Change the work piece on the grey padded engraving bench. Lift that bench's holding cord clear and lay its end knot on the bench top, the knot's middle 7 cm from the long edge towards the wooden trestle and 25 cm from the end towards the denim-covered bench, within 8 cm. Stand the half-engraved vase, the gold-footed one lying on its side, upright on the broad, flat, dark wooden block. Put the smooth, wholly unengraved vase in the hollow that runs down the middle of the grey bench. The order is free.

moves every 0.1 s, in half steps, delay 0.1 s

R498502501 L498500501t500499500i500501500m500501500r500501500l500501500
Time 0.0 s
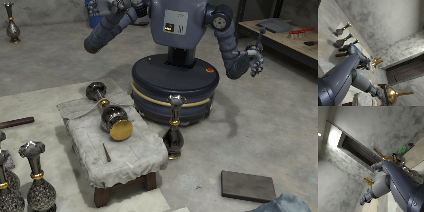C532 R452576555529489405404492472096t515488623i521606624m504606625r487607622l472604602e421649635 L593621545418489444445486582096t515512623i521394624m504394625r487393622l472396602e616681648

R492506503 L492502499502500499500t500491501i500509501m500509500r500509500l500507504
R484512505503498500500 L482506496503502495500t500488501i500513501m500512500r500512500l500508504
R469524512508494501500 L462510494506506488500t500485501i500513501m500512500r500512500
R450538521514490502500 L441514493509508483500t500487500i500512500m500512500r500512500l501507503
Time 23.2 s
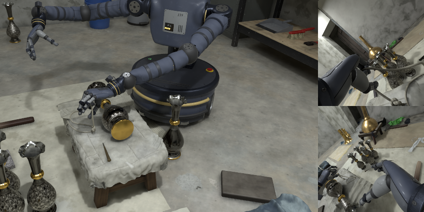C532 R374640592568554451432524431096t515488623i521606624m504606625r487607622l472604602e399627698 L434672508458577452568561539004t515483624i520464570m505464571r488422622l473420609e537632579

L497526500
L495524507
L493524511499500498500
L488518517499502498500
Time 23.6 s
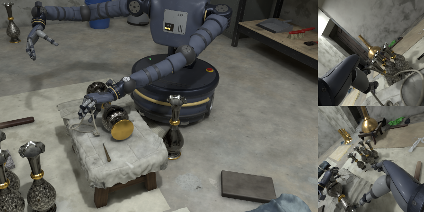C532 R374640592568554451432524431096t515488623i521606624m504606625r487607622l472604602e399627698 L433677510459577452569561539004t515483624i520464570m505464571r488422622l473420609e535635582

L486516521499502498500
L486516521498502497500
L486516521
L489514519500502497500
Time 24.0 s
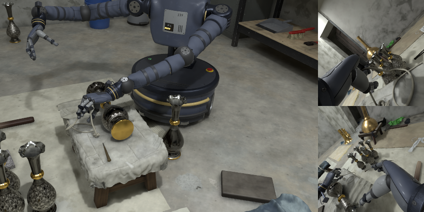C532 R374640592568554451432524431096t515488623i521606624m504606625r487607622l472604602e399627698 L430679515459577451570561537004t515483624i520464570m505464571r488422622l473420609e534637584

L491512517500502497500
L493510511499502498500
L495510507
hold
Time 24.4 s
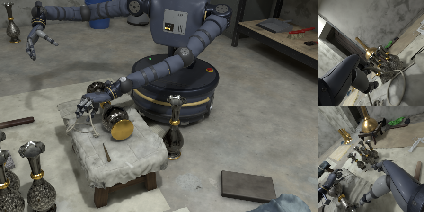C532 R374640592568554451432524431096t515488623i521606624m504606625r487607622l472604602e399627698 L429681518459578452571560536004t515483624i520464570m505464571r488422622l473420609e534638584

L497502500
hold
hold
hold
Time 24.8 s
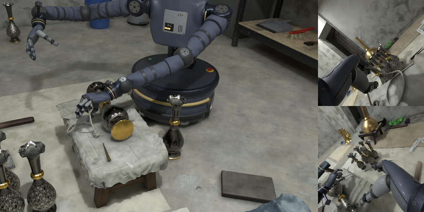C532 R374640592568554451432524431096t515488623i521606624m504606625r487607622l472604602e399627698 L429681518459578452571560536004t515483624i520464570m505464571r488422622l473420609e534638584

hold
hold
Lt500498500i500501514m500498518r500503500l500502500
Lt500506500i501481545m499464552r500495500l500496500
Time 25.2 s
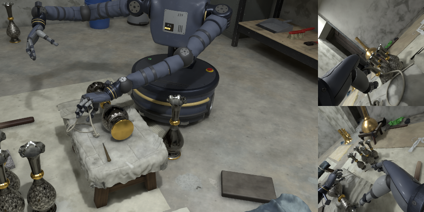C532 R374640592568554451432524431096t515488623i521606624m504606625r487607622l472604602e399627698 L429681518459578452571560536003t515483624i520466580m505464583r488423622l473421609e534638584

Li501453551m499453550
Li501455533
Li500474509l500497500
Li500491501
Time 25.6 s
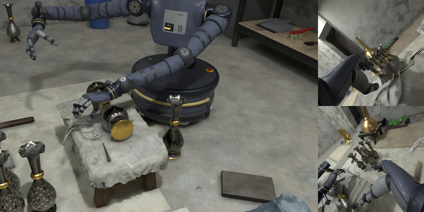C532 R374640592568554451432524431096t515488623i521606624m504606625r487607622l472604602e399627698 L429681518459578452571560536054t515489624i521421624m504419625r487417622l473416609e534638584

Lm500498500
Li500498501m500499500
hold
hold
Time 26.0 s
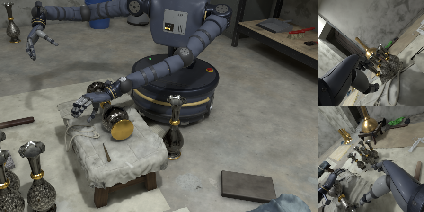C532 R374640592568554451432524431096t515488623i521606624m504606625r487607622l472604602e399627698 L429681518459578452571560536057t515489624i521417625m504417625r487417622l473414609e534638584

hold
hold
hold
hold
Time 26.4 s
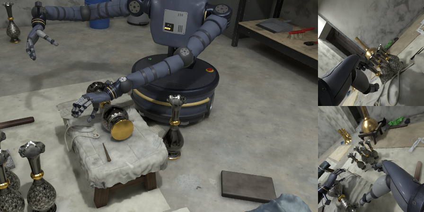C532 R374640592568554451432524431096t515488623i521606624m504606625r487607622l472604602e399627698 L429681518459578452571560536057t515489624i521417626m504417625r487417622l473414609e534638584

hold
hold
hold
hold
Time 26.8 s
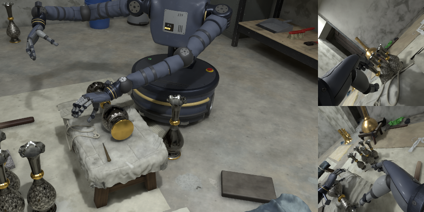C532 R374640592568554451432524431096t515488623i521606624m504606625r487607622l472604602e399627698 L429681518459578452571560536057t515489624i521417626m504417625r487417622l473414609e534638584

hold
hold
hold
hold
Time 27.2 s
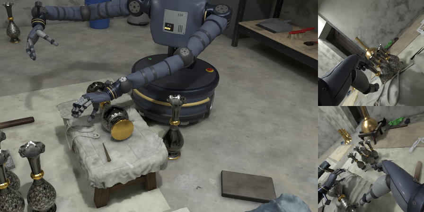C532 R374640592568554451432524431096t515488623i521606624m504606625r487607622l472604602e399627698 L429681518459578452571560536057t515489624i521417626m504417625r487417622l473414609e534638584

hold
hold
hold
hold
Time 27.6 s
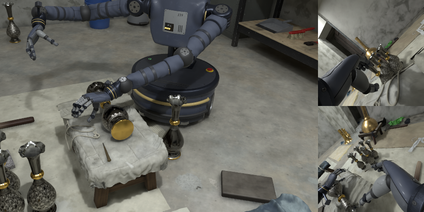C532 R374640592568554451432524431096t515488623i521606624m504606625r487607622l472604602e399627698 L429681518459578452571560536057t515489624i521417626m504417625r487417622l473414609e534638584

Li500499500m500499500r500499500e502494493
L500498500t500509500i500491500m500491500r500491500l500492498
L500488500t500517500i500483500m500483500r500485500l500485495
L501476504t500521499i500480499m500479500r500482500l499483493
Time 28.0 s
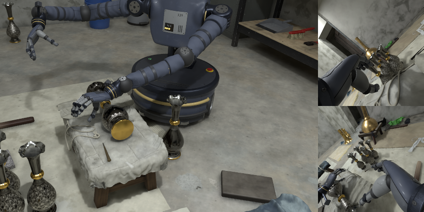C532 R374640592568554451432524431096t515488623i521606624m504606625r487607622l472604602e399627698 L429679518459578452571560536075t515498624i521407626m504408626r487408622l473406607e536637582

L502462509i500487498
L504452515r500492500
L504444522502500496500r500496500
L507440535505498491500
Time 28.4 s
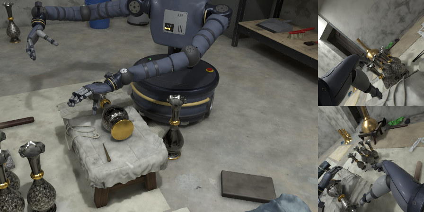C532 R374640592568554451432524431096t515488623i521606624m504606625r487607622l472604602e399627698 L430668521460578452572559537096t515512623i521395624m504394625r487394622l472395602e542631575

L508440549505496486500e523434467
L512444561506496482500
L519452569506496482500
L530472571503494488500
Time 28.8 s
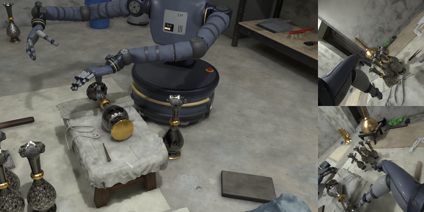C532 R374640592568554451432524431096t515488623i521606624m504606625r487607622l472604602e399627698 L434656535471584454577549541096t515512623i521394624m504394625r487394622l472395602e547619569

L543494568497494492500
L554520562490496500500e542516485
L563540558486496508500e551536488
L569554553483498514500e561556493
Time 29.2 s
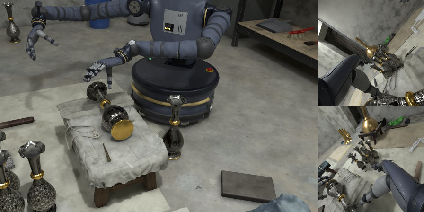C532 R374640592569554451432524431096t515488623i521606624m504606625r487607622l472604602e399627698 L446658549473580447575552540096t515512623i521394624m504394625r487394622l472395602e556622566

L570560544482502516500e567564498
L559554530487506515500e562556502
L542542518491508515500e551542503
L522524508
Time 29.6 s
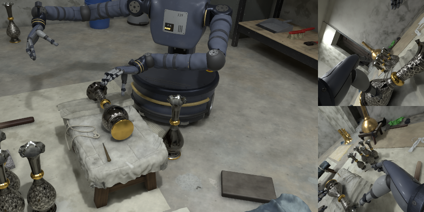C532 R374640592568554451432524431096t515488623i521606624m504606625r487607622l472604602e399627698 L459669556461570440569565531096t515512623i521394624m504394625r487394622l472395602e569634566

L507512502498502501500
hold
L499502498500500500500
L499502498t500496501i500508501m500504500r500504500l500503502
L496506498t500495501i500509501m500505500
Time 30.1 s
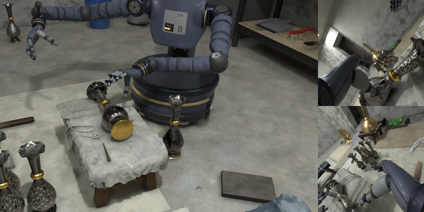C532 R374640592568554451432524431096t515488623i521606624m504606625r487607622l472604602e399627698 L459669556460570440569566530096t515512623i521395624m504394625r487394622l472395602e571635566

L493512495t500493501i500508501m500505500r500504500
L491520492t500493500i500506500m500505500r500504500l501503502
L486528488t500494500i500506500m500505500r500504500l501504502
L482536486t500495500i500505500m500505500r500504500
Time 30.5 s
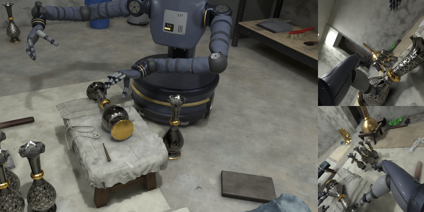C532 R374640592568554451432524431096t515488623i521606624m504606625r487607622l472604602e399627698 L458672555460570440569566531084t515503624i521407625m504401625r487400622l472400604e569637567

L479540486t500494500i500505500m500505500r500504500l500502501
L479542483t500494500i500506500m500505500r500504500l500503501e479514512
L479542483t500494500i500505500m500505500r500504500l500503501e479512512
L478542484t500494500i500505500m500505500r500504500l500501501e480516513
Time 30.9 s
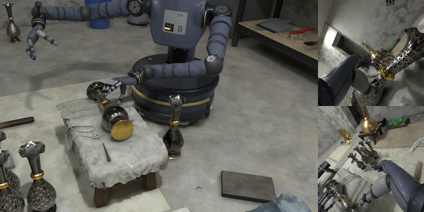C532 R374640592568554451432524431096t515488623i521606624m504606625r487607622l472604602e399627698 L453681552460570440569566531070t515496624i521414625m504407625r488405622l473404606e565641570

L479542486t500494500i500505500m500505500r500504500l500505502e478518514
L482536486t500495500i500505500m500505500r500504500l500513503e481514512
L484530490t500495500i500505500m500505500r500504500l500511502e484512512
L490524490t500496500i500505500m500505500r500504500l500507501
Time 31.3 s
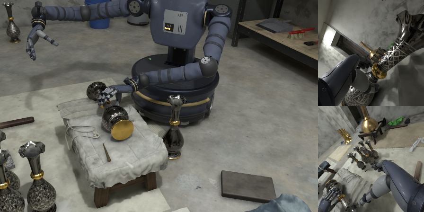C532 R374640592568554451432524431096t515488623i521606624m504606625r487607622l472604602e399627698 L449689549460570440569565531057t515489624i521420625m504413625r488410622l473414609e560644573

L493514495t500496500i500505500m500505500r500505500l500505500
L498508497t500496500i500505500m500505500r500505500l500505500
L499504498t500496500i500505500m500505500r500505500
Lt500497500i500505500m500505500r500505500l500499500
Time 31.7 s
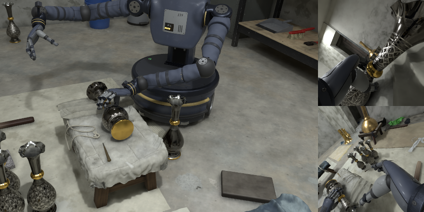C532 R374640592568554451432524431096t515488623i521606624m504606625r487607622l472604602e399627698 L448691548460570440569566530046t515484624i521426625m504420625r488416622l473420609e559645574

Lt500497500i500505500m500505500r500505500
Lt500497500i500505500m500505500r500505500
Lt500496500i500505500m500505500r500505500
Lt500496500i500505500m500505500r500505500
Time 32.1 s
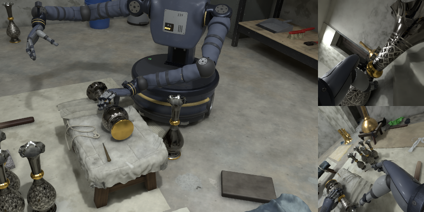C532 R374640592568554451432524431096t515488623i521606624m504606625r487607622l472604602e399627698 L448691548460570440569566530036t515481624i521433625m504426625r488422622l473419609e559645574

Lt500496500i500505500m500505500r500501500
Lt500496500i500505500m500505500
Lt499501500i500505500m500505500
Li500505500m500505500
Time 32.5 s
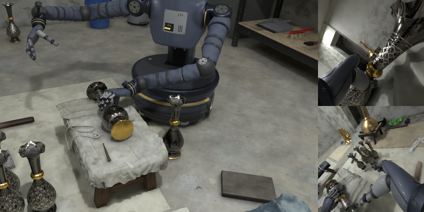C532 R374640592568554451432524431096t515488623i521606624m504606625r487607622l472604602e399627698 L448691548460570440569566530026t516477624i521439625m504433625r488423622l473419609e559645574

Li500505500m500501500
Lt500501500i500505500
Li500506500
Lt500499500i500502500m500501500
